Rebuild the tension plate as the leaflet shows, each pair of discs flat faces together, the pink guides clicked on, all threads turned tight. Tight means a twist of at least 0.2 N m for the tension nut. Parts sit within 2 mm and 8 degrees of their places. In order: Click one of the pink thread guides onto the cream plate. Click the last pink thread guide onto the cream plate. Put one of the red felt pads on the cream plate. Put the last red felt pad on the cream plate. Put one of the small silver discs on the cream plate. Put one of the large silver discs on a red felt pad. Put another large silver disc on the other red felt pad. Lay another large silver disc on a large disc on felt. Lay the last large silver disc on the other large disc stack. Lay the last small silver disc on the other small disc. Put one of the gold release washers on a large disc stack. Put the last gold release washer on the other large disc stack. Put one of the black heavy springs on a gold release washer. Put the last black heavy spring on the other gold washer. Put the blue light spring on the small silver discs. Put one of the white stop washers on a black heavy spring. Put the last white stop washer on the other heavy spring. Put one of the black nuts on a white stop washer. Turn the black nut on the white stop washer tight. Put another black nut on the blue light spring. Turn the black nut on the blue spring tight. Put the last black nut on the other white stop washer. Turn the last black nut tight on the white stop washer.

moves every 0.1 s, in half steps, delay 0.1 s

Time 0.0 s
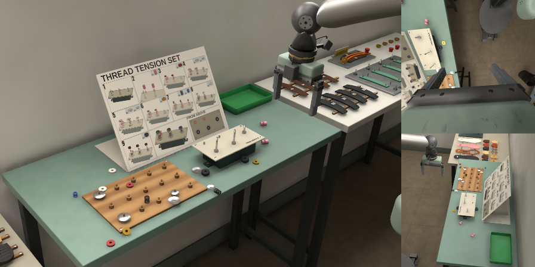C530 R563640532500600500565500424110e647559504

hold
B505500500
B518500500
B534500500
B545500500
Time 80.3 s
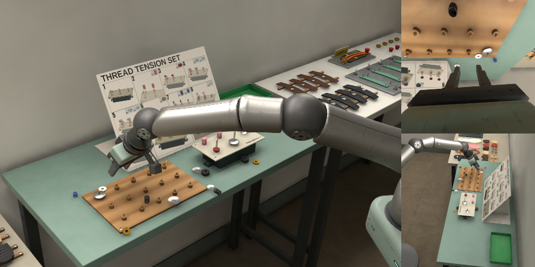C530 R443690522459583538432500426038e551626476

R452518471503500504500
R473518485501500504500
R491514496
R498506500
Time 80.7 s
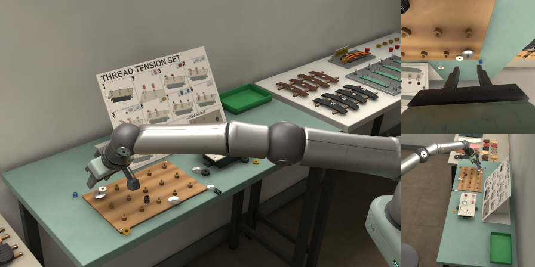C530 R434694516458582540432500427041e548638480

hold
hold
hold
hold
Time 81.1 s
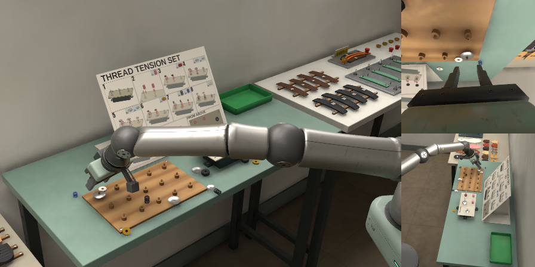C530 R434695516457581539432500427041e548638479

hold
R500514500
R500528502
R500534502
R500528500
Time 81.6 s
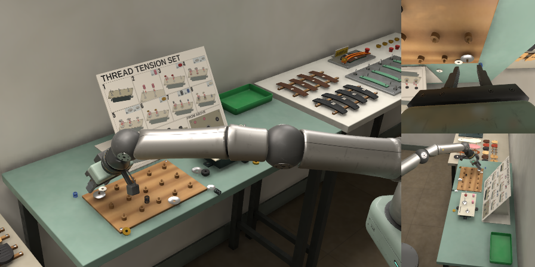C530 R434699517457581539432500427041e547640479

R500522500
R500514500
hold
hold
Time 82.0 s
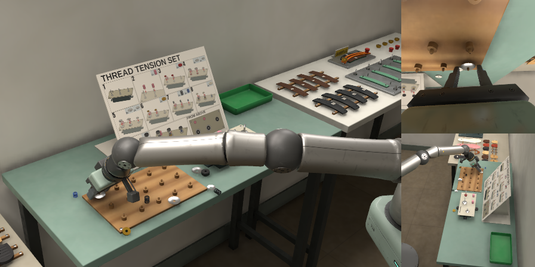C530 R434703517457581539432500427041e547642479

R500500500500500500487
hold
hold
hold
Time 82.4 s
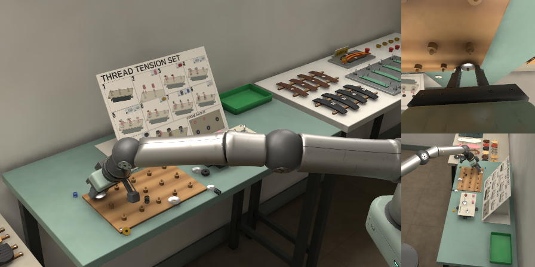C530 R434703517457581539432500427033e547642479

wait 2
R500486500
R500468500
R500446500
R502430502
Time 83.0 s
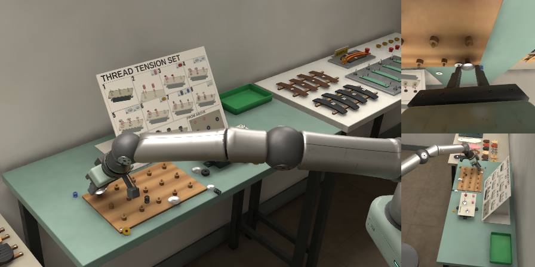C530 R434697517457581539432500427033e548639479

R516424509500498500500
R534432518
R557454530500496500500
R575476541502494500500e542398465
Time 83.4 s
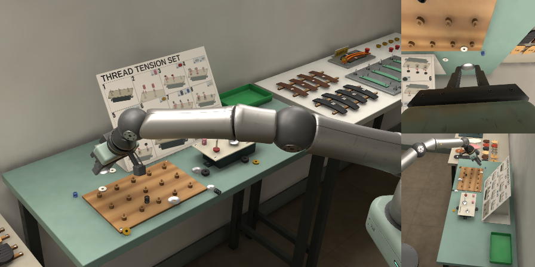C530 R441683521456581538434500425033e553620475

R584488545502494500500
R588490546500496498500
R591492548500496498500
R588492546500494498500
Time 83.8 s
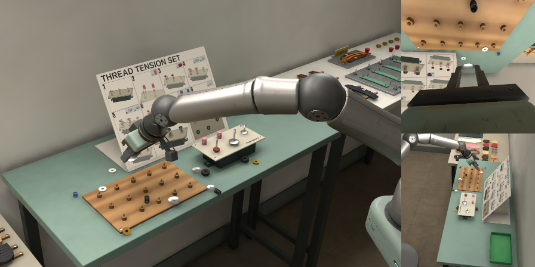C530 R460680531454581537437500422033e563600473

R589492548500494498500
R589490550500494500500
R588490546500494500500
R586490547500494498500
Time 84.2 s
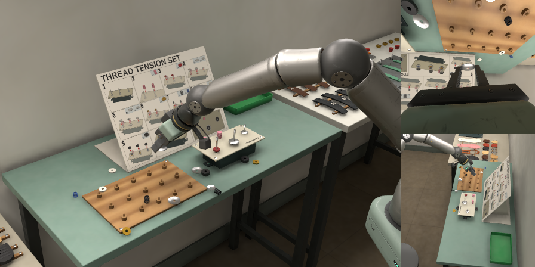C530 R479678541452581535441500419033e575585482

R587490549500494498500
R587490549500494500500
R586490547500494500500
R586490547498494498500
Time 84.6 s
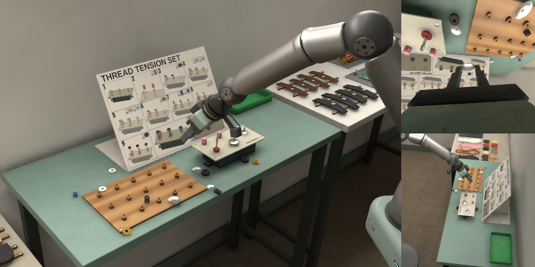C530 R499675552451581533445500416033e589574493

R582494545498494498500
R573498541500494500500
R550512527
R527526515
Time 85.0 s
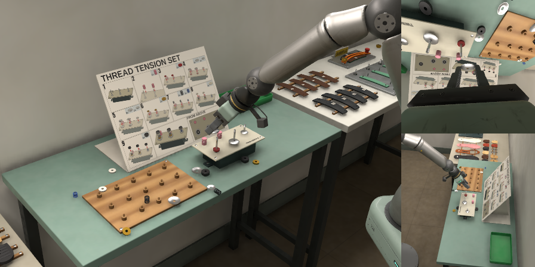C530 R513675560450581530448500414033e599570502

R509528506
R502518502
R500508500
hold
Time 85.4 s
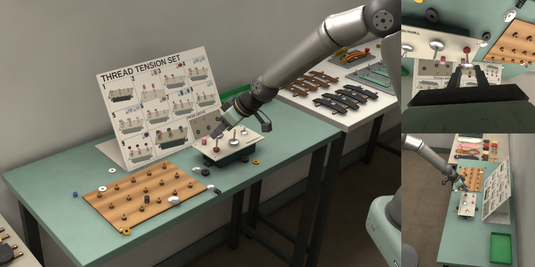C530 R515680561450581530448500414033e600570507

hold
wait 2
R500506500
R500510500
R500512500
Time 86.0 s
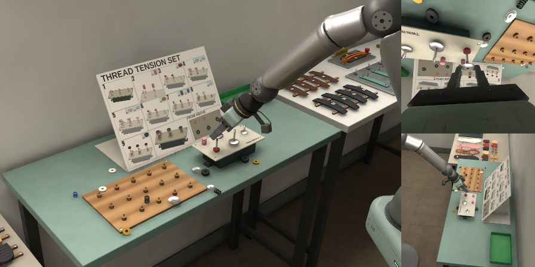C530 R515681561450581530448500414033e600570507

R500512500
R500512500
R500510500
R500512500
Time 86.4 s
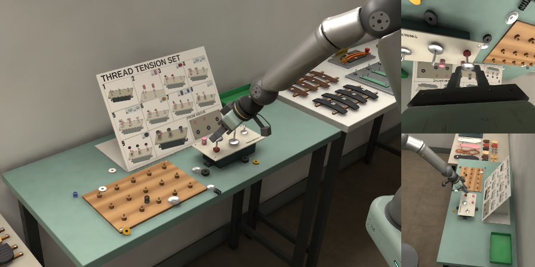C530 R515682561450581531448500414033e599571508

hold
hold
hold
R502496500
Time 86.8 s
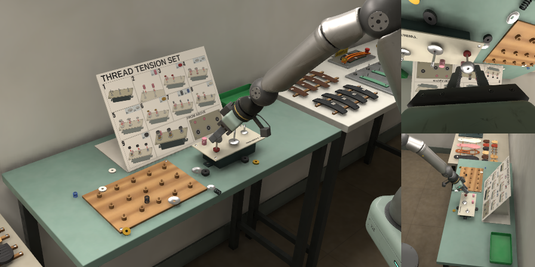C530 R515683561449581531448500414032e599572509

R502486500
R500478500
R500476500
R500482500
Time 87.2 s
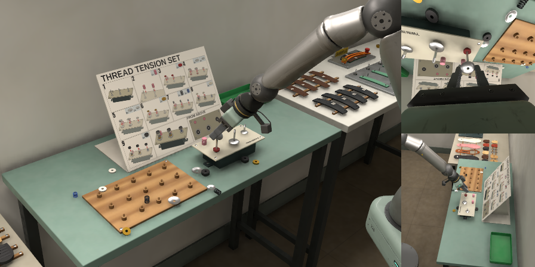C530 R515680561450581530448500414032e600571507

R500488500
hold
hold
hold
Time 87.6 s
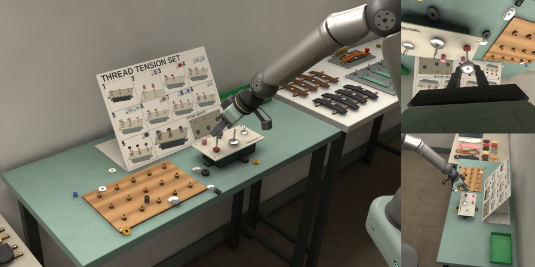C530 R515678561450581530448500414032e601570506

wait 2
R500502500491500487500
R500502498483500473500
R500502498476498458500
R502504500470500449500
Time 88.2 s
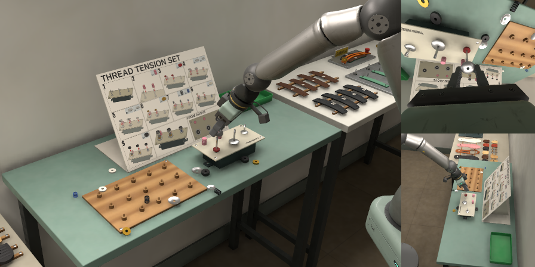C530 R515678561466592520449500414032e594573504

R502508500473500454500
R502512500481500465500
R504512499488500482500
R502514500
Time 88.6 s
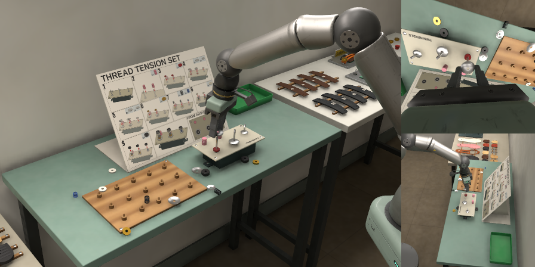C530 R515680561492600505449500414032e584581508

R502508500500500498500
hold
R498500498500500500500
R500500500
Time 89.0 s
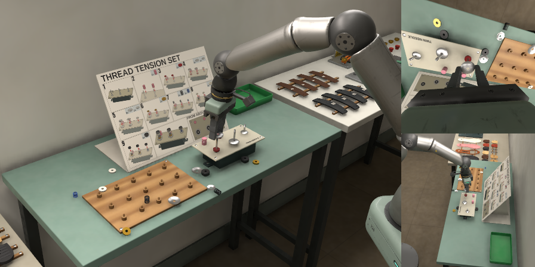C530 R516681561492600505449500414032e583581508

hold
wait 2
R500504500
R498510500
R498512502
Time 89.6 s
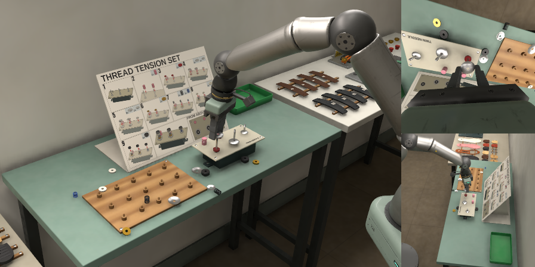C530 R516682561492600505449500414032e583582508

R500512502
R500512500
R500512498
hold
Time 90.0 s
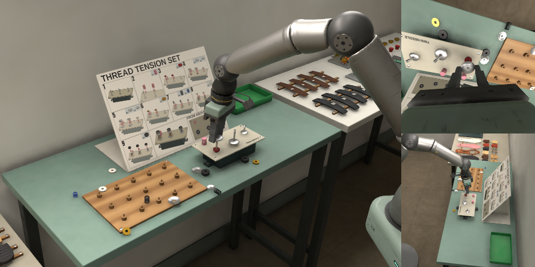C530 R515684561492600505449500414032e582582509

R500502500
hold
hold
R500514500
R500528500
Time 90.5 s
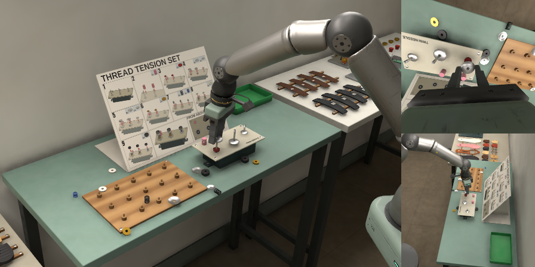C530 R515685561492600505449500414032e582583509

R500534500
R500530500
R500524500
R500516500500500500510
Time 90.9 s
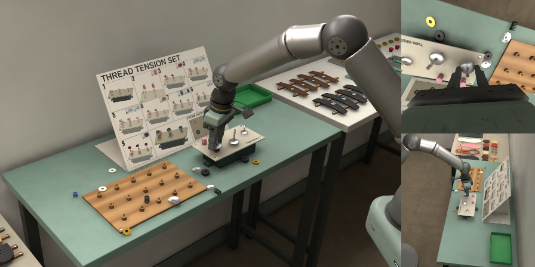C530 R515692561492600505449500414032e579586510

R500506500500500500507
hold
hold
hold
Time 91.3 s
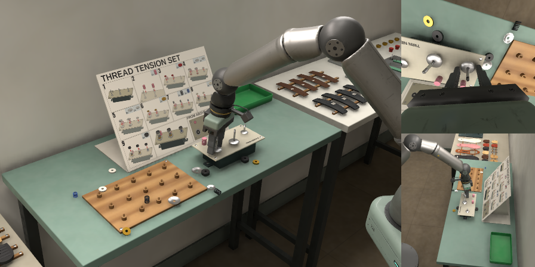C530 R515694561492600505449500414039e579586510

hold
R500482500
R500462500
R500444498500498500500
R495438497500494500500
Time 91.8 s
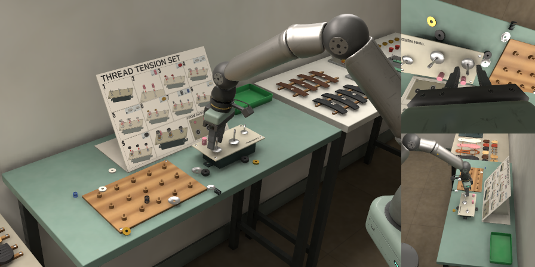C530 R515688561492600505449500414039e580584509

R486454490500482498500
R474482483497468494500
R463504475497456493500
R456516470498446492500
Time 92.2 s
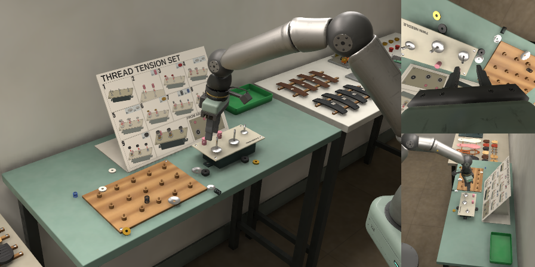C530 R510681557495600502470500405039e581584509

R456522470498446492500
R463530475498454492500e465534500
R476546482499470496500
R488562490500484498500
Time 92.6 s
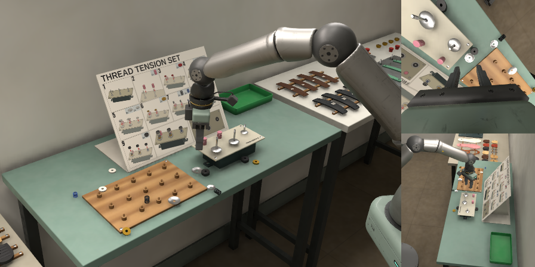C530 R502688551500600500503500400039e574591510

R495558497
R498546498
R500530498
R500516502
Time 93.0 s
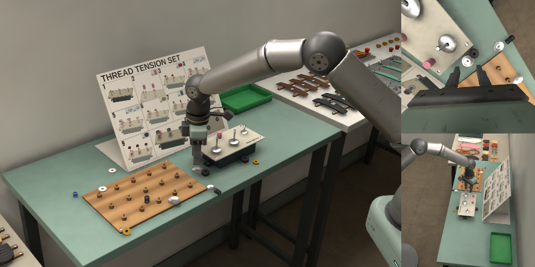C530 R501698551500600500506500400039e570596512

hold
R500502500
hold
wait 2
R500514500
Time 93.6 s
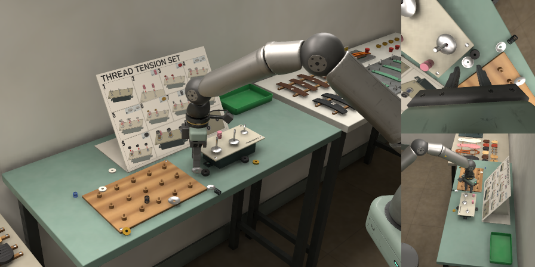C530 R501699551500600500506500400039e570596512

R500528500
R500534500
R500528500
R502522500
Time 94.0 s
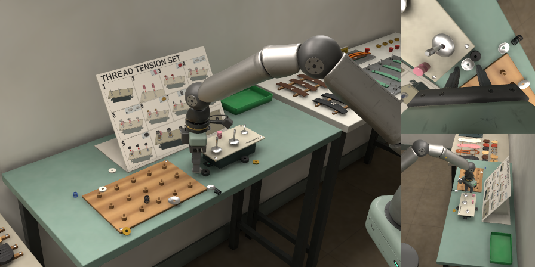C530 R501705551500600500506500400039e568599513

R500514500
hold
hold
R500500502500500500489
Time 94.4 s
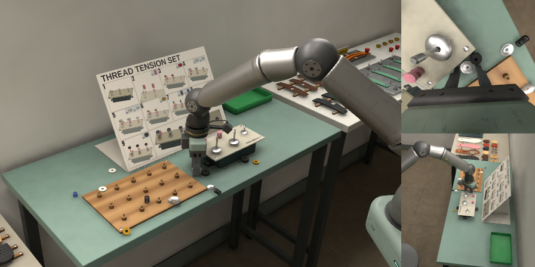C530 R501707551500600500506500400039e568600513

hold
R500500500
hold
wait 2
R500482500
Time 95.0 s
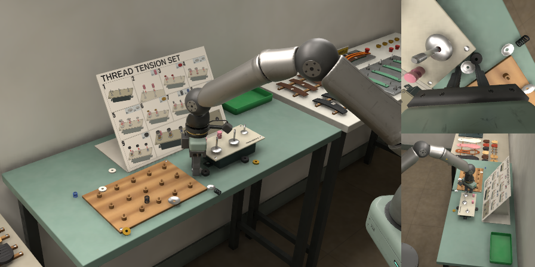C530 R501707551500600500506500400033e568600513

R500462500
R500436500
R502420502500502500500
R509410506500512500500
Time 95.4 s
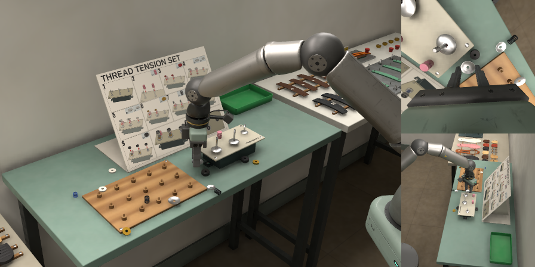C530 R502694551500600500505500400033e572594511

R520416510500522500500
R532436520500538500500
R542456529500550500500
R544472530500554500500
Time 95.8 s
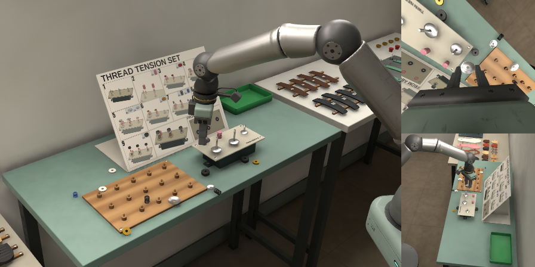C530 R508679556499600500478500402033e578586509

R544486526500552498500
R532498520500538498500
R521508514500524500500
R509510506500512500500
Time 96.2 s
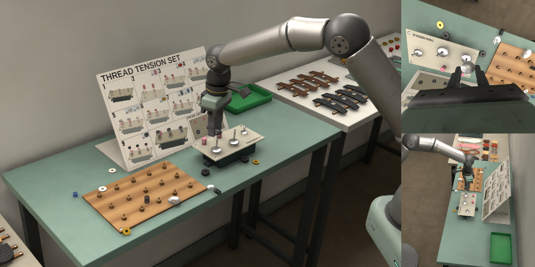C530 R516678560500600500450500413033e581584509

R502510502
hold
R500502500
hold
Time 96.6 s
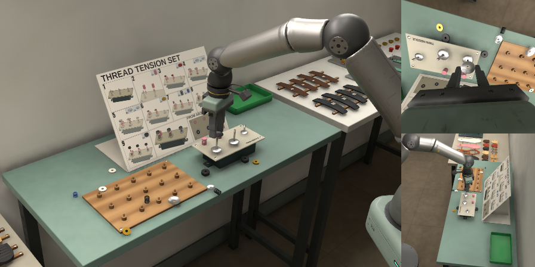C530 R516680560500600500449500414033e581584509

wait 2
R498506502
R498514502
R500516500
R500514500
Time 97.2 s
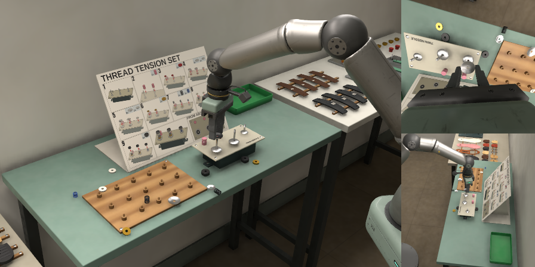C530 R516682561500600500449500414033e580585510

R500508500
hold
hold
hold
R500514500
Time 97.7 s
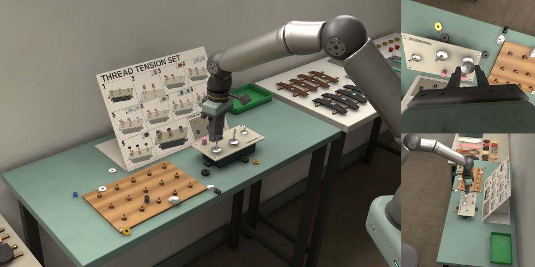C530 R516683561500600500449500414033e580585510

R500528500
R500534500
R500530500
R500524500
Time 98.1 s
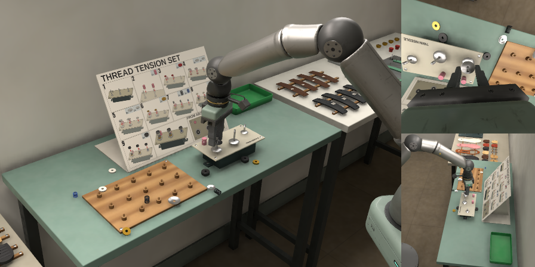C530 R516689561500600500449500414033e577587511

R500516500500500500510
R500506500500500500506
hold
hold
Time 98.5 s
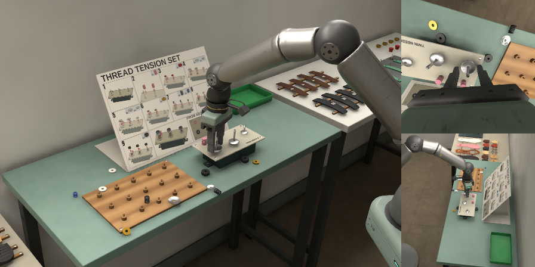C530 R516692561500600500449500414039e577588511

hold
hold
R500480500
R500458498
R499440494
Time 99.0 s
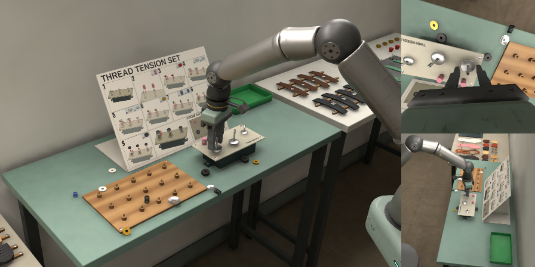C530 R516687561500600500449500414039e578586510

R493440487500502500500
R479464467500506500500
R465496446500508500500
R456518427500510500500
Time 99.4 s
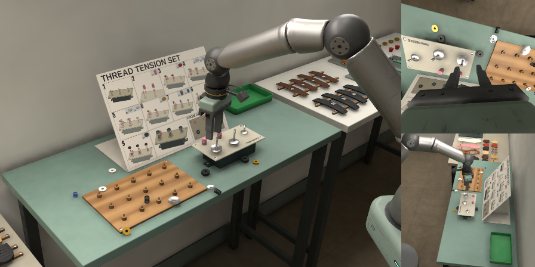C530 R513679555500600500446500416039e580584507

R452528418500510500500
R449532414500510500500
R447532414500512500500
R449530414500512500500
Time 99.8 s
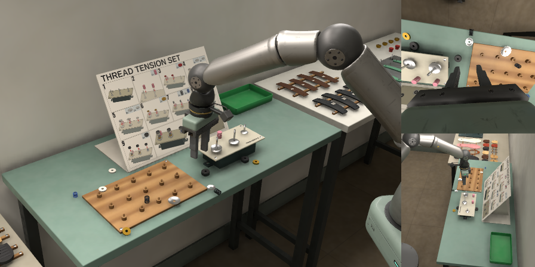C530 R500686535500600500439500421039e573588497

R449530416500512500500
R450530418500512500500
R452528422500510502500
R466526441500508502500
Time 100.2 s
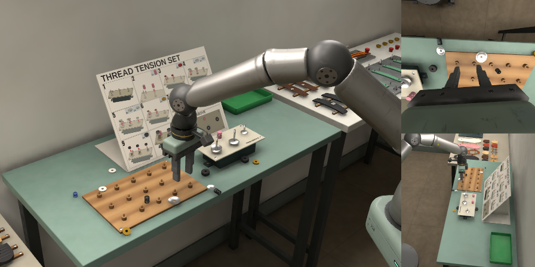C530 R490692519500600500433501426039e568593491

R479524465
R489520486498502500500
R497514494
hold
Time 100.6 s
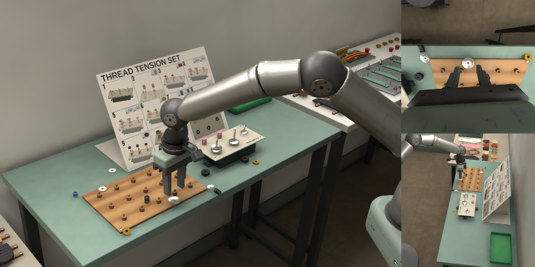C530 R486697512500600500430500428039e564598487

R500502500
hold
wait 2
R500514500
R498528500
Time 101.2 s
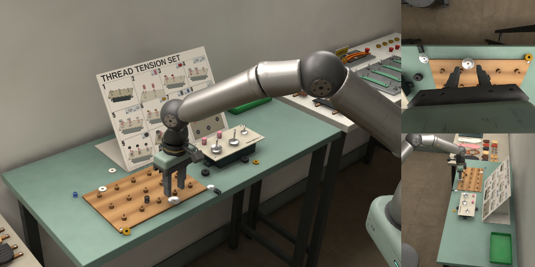C530 R486697512500600500430500428039e564599487

R498534500
R500530500
R500522500
R500514500
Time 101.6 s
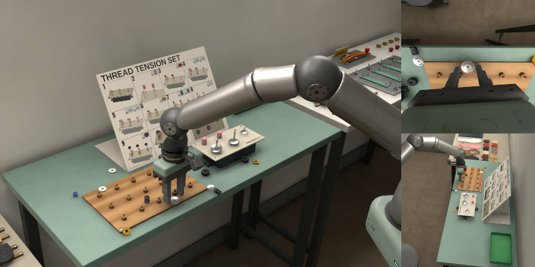C530 R486704512500600500430500428039e561602487

hold
hold
R500500500500500500489
hold
